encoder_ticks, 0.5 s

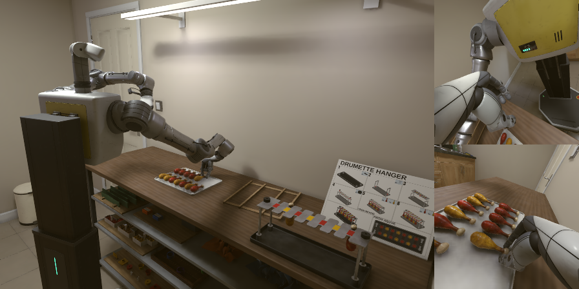R joints 46 28 -18 48 78 -89 -60, 680 -275 20, -29 9 -95, 31 95 0, 5, tips 16 36 134, 17 67 135, 6 48 77, -11 44 68. L joints 97 40 -66 122 132 -64 -44, 373 -67 388, 0 0 -100, 79 61 0, 35, tips 14 -25 134, 25 -77 136, 7 -76 135, -11 -44 71. Torso joints 874. Base. Camera -832 -964 691, 89 36 -27, 38 -92 2
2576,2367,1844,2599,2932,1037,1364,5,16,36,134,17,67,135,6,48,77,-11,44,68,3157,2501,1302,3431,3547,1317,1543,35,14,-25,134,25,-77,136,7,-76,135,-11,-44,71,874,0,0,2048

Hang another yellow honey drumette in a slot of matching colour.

2483,2397,1858,2817,2887,1090,1423,0,17,46,132,17,59,133,7,48,72,-11,45,62,3158,2502,1302,3433,3547,1318,1544,35,14,-25,134,25,-77,136,7,-76,135,-11,-43,70,874,0,0,2048
